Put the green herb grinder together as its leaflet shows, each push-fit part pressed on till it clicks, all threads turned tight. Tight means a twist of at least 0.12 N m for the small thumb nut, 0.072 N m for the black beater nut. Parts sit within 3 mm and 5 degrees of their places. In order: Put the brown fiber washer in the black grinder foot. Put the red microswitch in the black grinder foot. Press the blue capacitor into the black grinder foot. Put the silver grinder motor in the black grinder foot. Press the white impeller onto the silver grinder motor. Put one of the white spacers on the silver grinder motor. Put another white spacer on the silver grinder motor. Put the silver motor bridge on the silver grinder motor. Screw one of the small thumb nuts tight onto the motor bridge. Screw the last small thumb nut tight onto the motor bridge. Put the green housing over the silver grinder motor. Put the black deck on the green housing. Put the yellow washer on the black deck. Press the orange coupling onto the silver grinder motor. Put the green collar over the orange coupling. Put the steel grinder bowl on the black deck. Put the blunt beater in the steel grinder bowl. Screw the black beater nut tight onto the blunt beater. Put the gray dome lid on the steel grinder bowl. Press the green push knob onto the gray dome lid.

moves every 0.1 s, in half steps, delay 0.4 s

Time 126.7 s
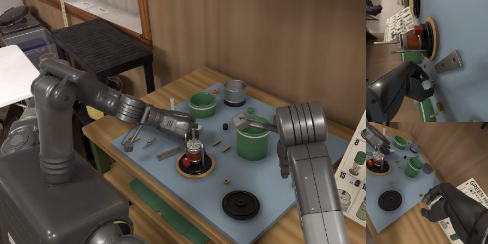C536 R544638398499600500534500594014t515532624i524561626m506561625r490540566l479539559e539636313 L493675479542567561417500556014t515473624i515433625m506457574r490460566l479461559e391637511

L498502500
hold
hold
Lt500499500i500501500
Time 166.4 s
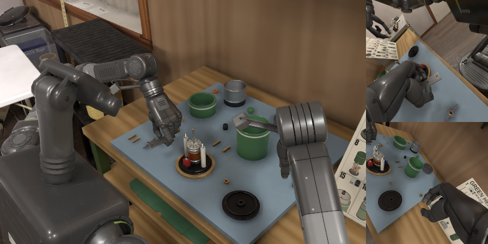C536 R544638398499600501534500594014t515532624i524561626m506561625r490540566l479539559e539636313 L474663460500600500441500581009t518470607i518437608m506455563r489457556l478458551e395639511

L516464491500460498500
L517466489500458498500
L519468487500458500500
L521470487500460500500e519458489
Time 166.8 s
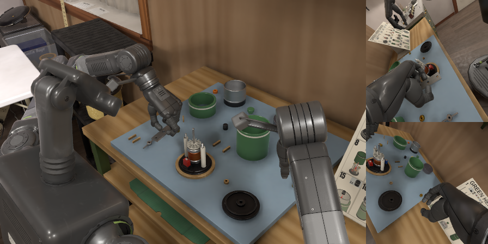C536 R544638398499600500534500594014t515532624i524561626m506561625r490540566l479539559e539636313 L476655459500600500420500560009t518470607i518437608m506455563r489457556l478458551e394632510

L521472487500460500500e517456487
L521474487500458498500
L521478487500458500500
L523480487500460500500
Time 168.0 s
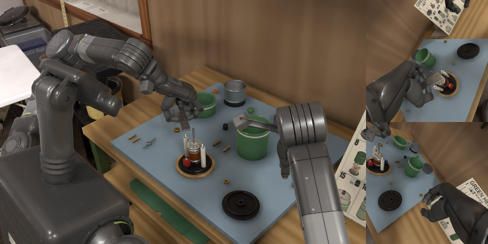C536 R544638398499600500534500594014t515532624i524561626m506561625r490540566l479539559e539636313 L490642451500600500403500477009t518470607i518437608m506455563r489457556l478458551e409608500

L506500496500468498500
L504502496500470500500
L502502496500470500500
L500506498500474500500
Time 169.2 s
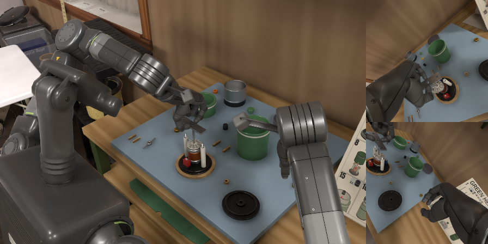C536 R544638398499600500534500594014t515532624i524561626m506561625r490540566l479539559e539636313 L494645449500600500427500431009t518470607i518437608m506455563r489457556l478458551e420598489

hold
hold
L498500500498498496500
L500502502498496496500
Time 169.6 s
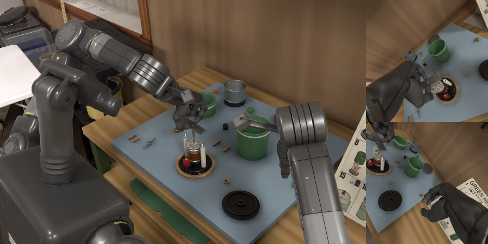C536 R544638398499600501534500594014t515532624i524561626m506561625r490540566l479539559e539636313 L494645449500600500427500431009t517470607i518437608m506455563r489457556l478458551e420598489

L500504502
L498504500
hold
L496502500
L496504502
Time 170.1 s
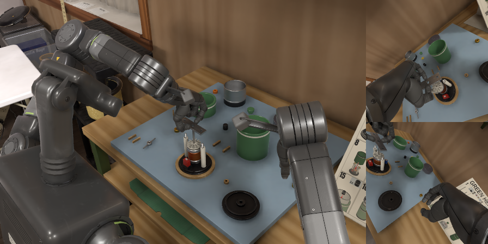C536 R544638398499600501534500594014t515532624i524561626m506561625r490540566l479539559e539636313 L495646449501600499429501430009t517470607i518437608m506455563r489457556l478458551e420598489

L498504502
L498504500
hold
L496502500
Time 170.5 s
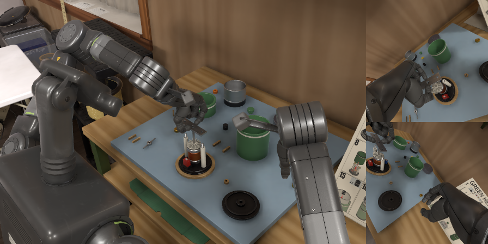C536 R544638398499600501534500594014t515532624i524561626m506561625r490540566l479539559e539636313 L495646449501600499429501430009t517470607i518437608m506455563r489457556l478458551e421599489

hold
hold
hold
L498510500
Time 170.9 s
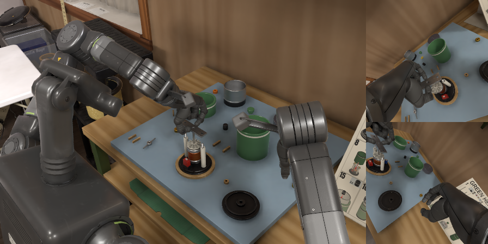C536 R544638398499600501534500594014t515532624i524561626m506561625r490540566l479539559e539636313 L495647449501600499429501430009t517470607i518437608m506455563r489457556l478458551e421599490

L498522500
L496526500e504506502
L496518500e502502500
L496508500
hold
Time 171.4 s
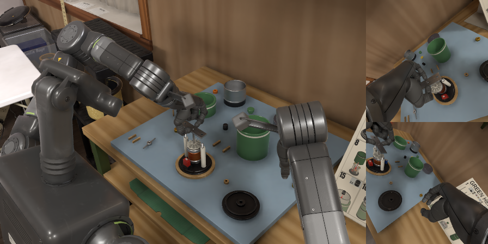C536 R544638398499600501534500594014t515532624i524561626m506561625r490540566l479539559e539636313 L495649449501600499429501430009t517470607i518437608m506455563r489457556l478458551e421599490

hold
L498498500
hold
hold
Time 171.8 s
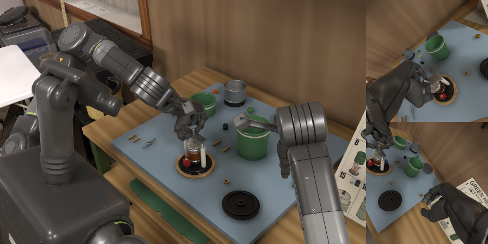C536 R544638398499600501534500594014t515532624i524561626m506561625r490540566l479539559e539636313 L495653449501600499429501430009t517470607i518437608m506455563r489457556l478458551e421600490

hold
L496500500498500498500
L498502500498500494500
L498502500498498492500
L498502500498498492500
L496504498498498494500
L496504500
L498504500
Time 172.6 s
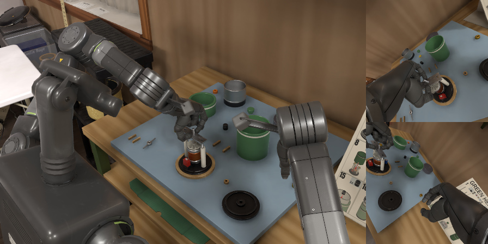C536 R544638398499600501534500594014t515532624i524561626m506561625r490540566l479539559e539636313 L495653449504600499429502430009t517470607i518437608m506455563r489457556l478458551e421601491

L498502500
L498504500
hold
L496506500
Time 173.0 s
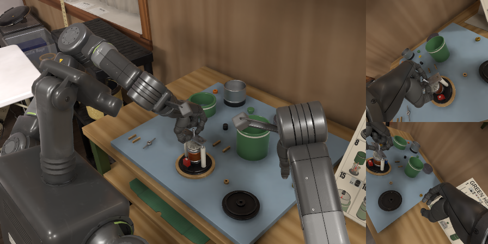C536 R544638398499600501534500594014t515532624i524561626m506561625r490540566l479539559e539636313 L495654449507600498430503429009t517470607i518437608m506455563r489457556l478458551e421602492

L496508500
L496510500
L498510500
L498508500
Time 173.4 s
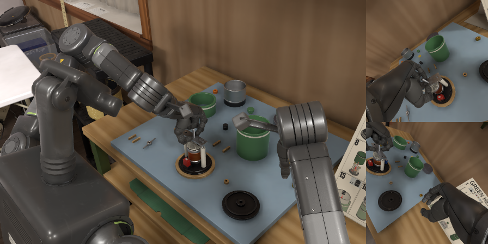C536 R544638398499600501534500594014t515532624i524561626m506561625r490540566l479539559e539636313 L495655449507600498430503429009t517470607i518437608m506455563r489457556l478458551e421602492

L498506500
L496504500
L496504500
hold
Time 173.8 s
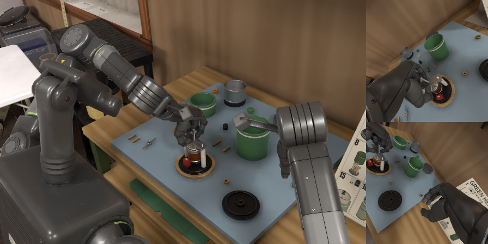C536 R544638398499600501534500594014t515532624i524561626m506561625r490540566l479539559e539636313 L495658449507600498430503429009t516470606i518437608m506455563r489457556l478458551e422603492

L498502500
hold
L498498500
hold
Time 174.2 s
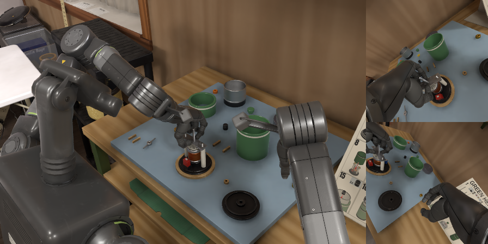C536 R544638398499600501534500594014t515532624i524561626m506561625r490540566l479539559e539636313 L495658449507600498430504429009t516470606i518437608m506455563r489457556l478458551e422604492

hold
L496498500t501494498i502510495
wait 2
Li501509495
Lt500497499i501504498
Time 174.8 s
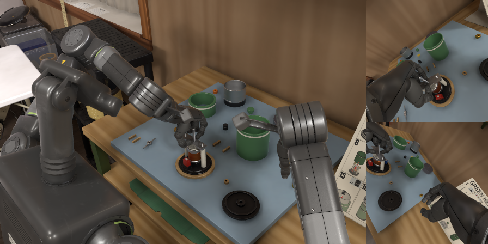C536 R544638398499600500534500594014t515532624i524561626m506561625r490540566l479539559e539636313 L495658449507600498430503429009t516470606i518437608m506455563r489457556l478458551e422604492

Lt500501500i500499500
hold
Lt500502500i500498500
Lt500503500i500497500
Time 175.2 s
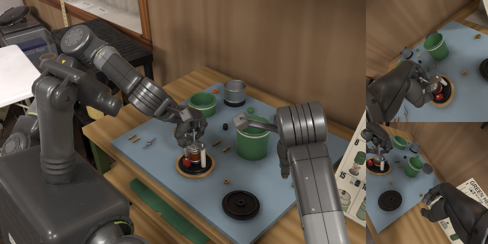C536 R544638398499600501534500594014t515532624i524561626m506561625r490540566l479539559e539636313 L495658449507600498430503429009t516470607i518437608m506455563r489457556l478458551e422603492

Lt500504500i500496500
Li499496500m500501505r500501502l501502503
Lm500501506r500502506l500501503
Lm500500506r500501504l500501504
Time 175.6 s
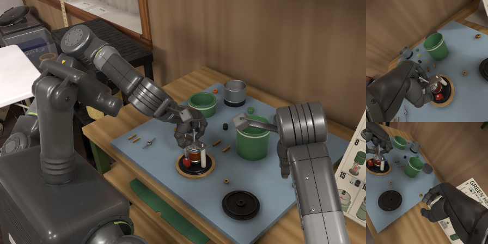C536 R544638398499600501534500594014t515532624i524561626m506561625r490540566l479539559e539636313 L495658449507600498430503429011t516471607i518436608m506455563r489457556l478458551e422603492

Lm500500506l500501502
Li500500499m500501505r500500502l500500502
Ll501502503
Lr500500502
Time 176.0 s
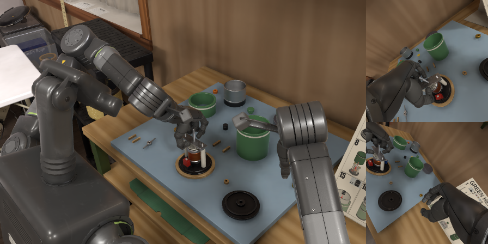C536 R544638398499600501534500594014t515532624i524561626m506561625r490540566l479539559e539636313 L495658449507600498430503429016t516475607i517431608m506456567r490459559l478459553e422603492

Lt501500500m500500501r500500502l501501503
Lr500500502
Ri500501500 Lr500500502
Rt499494502i499509502m499495496
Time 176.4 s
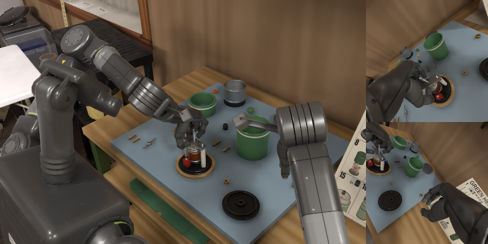C536 R544638398499600501534500594014t515532624i524561626m506561625r490540566l479539559e539636313 L495658449507600498430503429016t516475607i517431608m506457573r490459562l478460557e422603492

Rt499479503i498524503m499484482 Lr500501501
Rt500466501i495535500m499483465
Rt500465497i495533496m499490462
Rt500476496m501498472
Ri495509497
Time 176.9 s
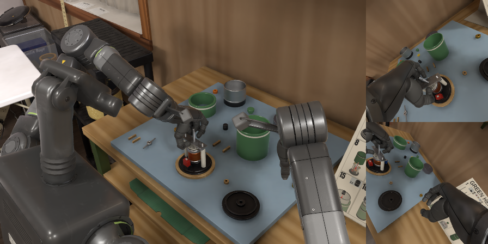C536 R544638398499600501534500594019t515528625i523568627m506557622r490540566l479539559e539636313 L495658449507600498430503429016t517475607i517431607m506457574r490459565l479461560e422603492

Rm501500493
hold
hold
Rt500508501i500496501 L496476500t500499499
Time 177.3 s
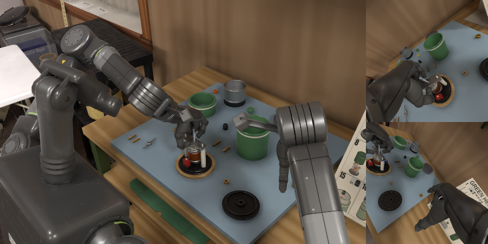C536 R544638398499600501534500594069t515490624i518604624m506543579r490540566l479539559e539636313 L495658449507600498430503429016t517475607i517431607m506457574r490460566l479461560e422603492

Rt500510502i500495502 L496454502t500494498i501505498m500500499r500500499l500500499
Rt500508501i500494501 L496442502t500498500i500502500m500499500r501500500l501500500
Rt500506500i500492501 L496446506500502500500t500495499i501505499m500500499r500500499l500500499
L491462524t501489496i502510496m500500497r500500498l501499498
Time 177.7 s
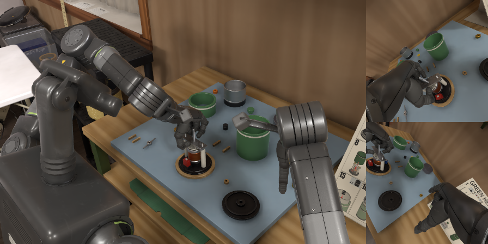C536 R544638398499600501534500594071t515488623i515606624m506543574r490540566l479539559e539636313 L495658449507600498430503429016t517475607i517431607m506457574r490460566l479461560e422603492

Rt500504500i500495500 L486484543502502502500t500501500i500501500m500500501r500500501l500500501
Rt500505498i500496500 L477506567502502504500t500505502i499495502
Rt500506495i500496499 L472524583502504504500m500500502e442532539
Rt500506493i500496497 L469538593e434542543
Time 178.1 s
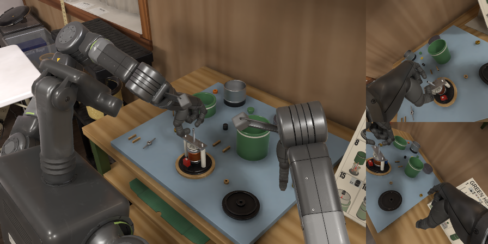C536 R544638398499600501534500594054t515500624i515595626m506543574r490540566l479539559e539636313 L494647451507600498429503430005t518468605i518438605m506457573r490460565l479461558e418600492

Rt500503494i500495493 L467544595500504502500e430548541
Rt500505491i500495492 L467550595502502504500
Rt501505491i500496492 L470556591502502504500
Rt501506492i500496493 L474558581502502504500
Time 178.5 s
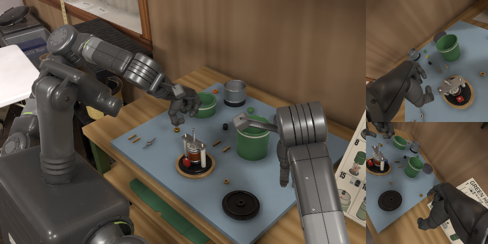C536 R544638398499600501534500594044t515507620i515589624m506543574r490540566l479539559e539636313 L490651466504600499428502431012t518472606i518433607m506456574r490460566l479461560e407607500

Rt500506495i500496493 L479558565502504502500
Ri500496494 L486552541502502502500
Rt501504499i501496496 L491548522502502502500
Rt501505499i501496498 L496540506e498514504
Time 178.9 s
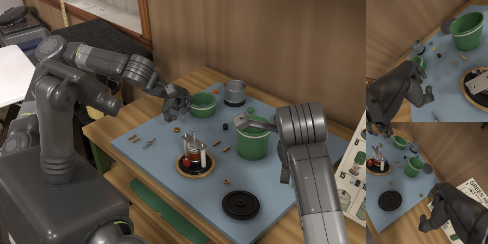C536 R544638398499600501534500594035t516513610i515583615m506543574r490540566l479539559e539636313 L484661483502600499427501432013t518472606i517433607m506456574r490460566l479461560e397615505

Rt501504500i501496500 L498532500e500506504
Ri500495500 L498516498
Rt500501500i500495500
Rt500501500i501495500
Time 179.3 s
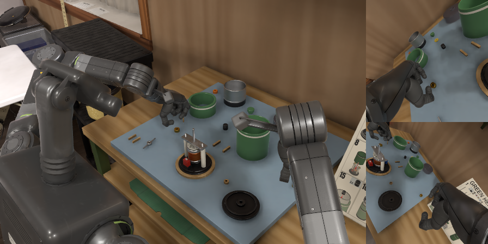C536 R544638398499600501534500594026t516519607i516577608m506543574r490540566l479539559e539636313 L482672491500600500425500434013t518472606i517433607m506456574r490460566l479461560e391623508

Rt500501500i501495500
Rt500496500i501495500
Ri500495500
Ri500495500
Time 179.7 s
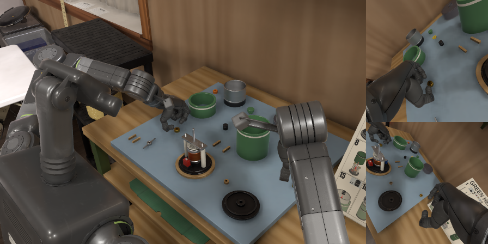C536 R544638398499600501534500594019t517523606i517571608m506543574r490540566l479539559e539636313 L482675490500600500425500434013t518472606i517433607m506456574r490460566l479461560e391624508

Ri500495500
Ri501495500
Ri501495500
Ri500497500
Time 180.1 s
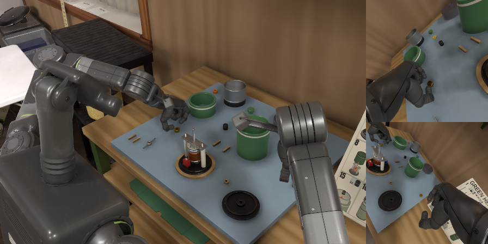C536 R544638398499600500534500594019t517520606i518565608m506543574r490540566l479539559e539636313 L482675490500600500425500434013t518472606i517433607m506456574r490460566l479461560e391624508

Rt500509498i501493496m500500499r500500499l500500499
Rt500503500i500498500m500500501r500499500l501500500
Rt500504500m500500501r500500501
Rt501503501r500500501l500500501
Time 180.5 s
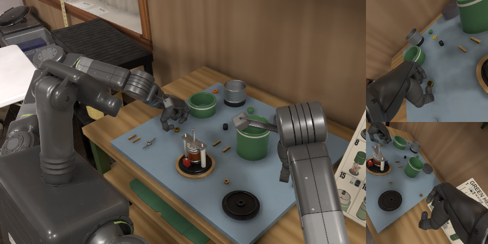C536 R544638398499600500534500594017t517519606i519559608m506543574r490540566l479539559e539636313 L482675490500600500425500434013t518472606i517433607m506456574r490460566l479461560e391624508

Rt501504500
Rt501505500
Rt500505500
Rt500505500
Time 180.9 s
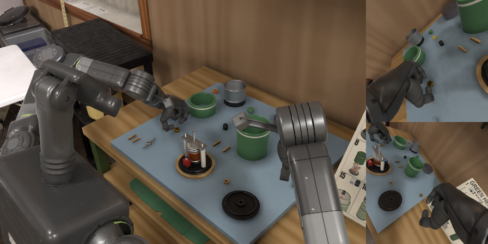C536 R544638398499600500534500594009t517525606i519556608m506543574r490540567l479539560e539636313 L482675490500600500425500434013t518472606i517433607m506456574r490460566l479461560e391624508

Rt500505500
Rt500505500
Rt500505500
Rt500506496i501493496m500500499r500500499l500500499 L498502500
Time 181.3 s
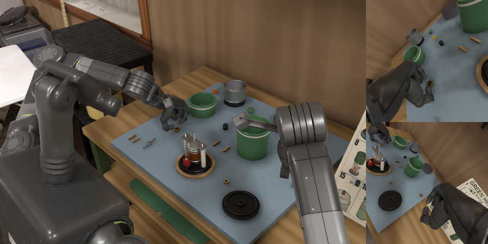C536 R544638398499600500534500594003t518531607i519557608m506543574r490540567l478539560e539636313 L482675490500600500425500434013t518472606i517433607m506456574r490460566l479461560e391624508

Rt502515490i504484490m500500497r500500497l501500497 L498506500
Rt500498500i500500501m500501500r500500499l501500500 L498510500
Rt500498503i499505503r500500501 L498510500
L498510498
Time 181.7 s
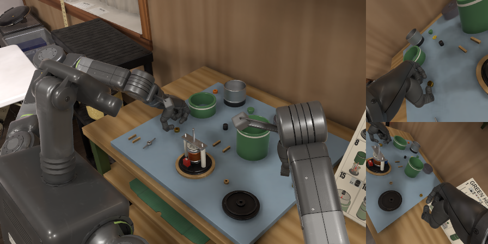C536 R544638398499600500534500594000t518537606i519556608m506543574r490540567l478539560e539636313 L482675490500600500425500434013t518472606i517433607m506456574r490460566l479461560e391624508

L498510498
L498510500
L498508500
L498504500
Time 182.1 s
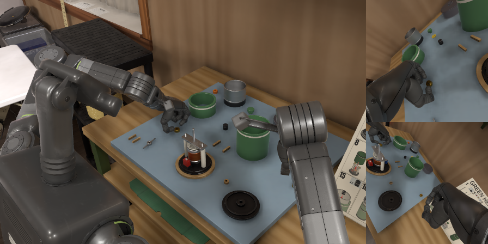C536 R544638398499600500534500594000t518538606i519555607m507544574r490540566l479539559e539636313 L482678491500600500425500434013t518472606i517433607m506456574r490460566l479461560e391625508

L498504500
L498504500
L496504500
L496502500
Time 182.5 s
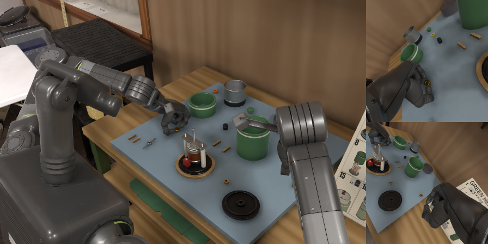C536 R544638398499600500534500594000t518538607i519556608m507544574r490540566l479539560e539636313 L482680490500600500425500434013t518472606i517433607m506456574r490460566l479461560e391626509

L498502500
L498502500
L498498500
Lt499501500
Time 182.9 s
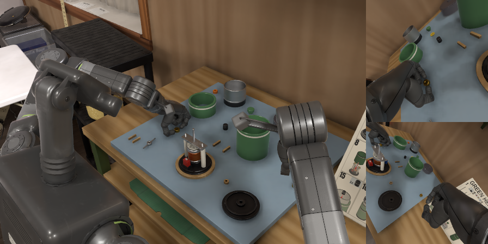C536 R544638398499600501534500594000t518538607i519556608m507544574r490540566l479539560e539636313 L482681491500600500425500434013t518472606i518433607m506457574r490460566l479461560e391626509

hold
Li500500501
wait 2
Lt501497500i500503501
Lt501495500i500505500
Li500505500
L496500498t500497500i501505500
Li501505500
